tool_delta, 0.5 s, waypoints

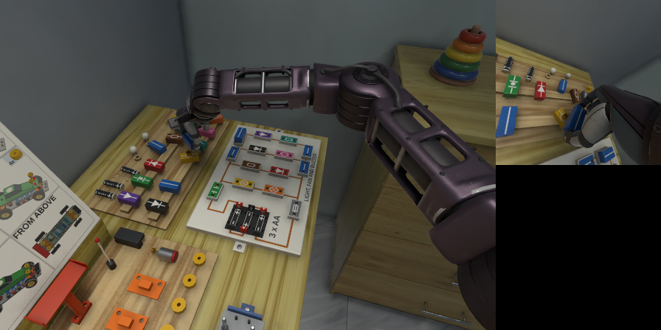R -127 464 558, 0 100 0, -57 0 82, 27, tips 12 13 104, 13 66 105, 5 38 53, -8 34 48, -18 35 43. Base. Camera 568, 1 70 72, 100 -2 0

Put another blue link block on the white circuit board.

R497502499500500501485t501513498i501487498m500500500r500500500l500500501 B500505491
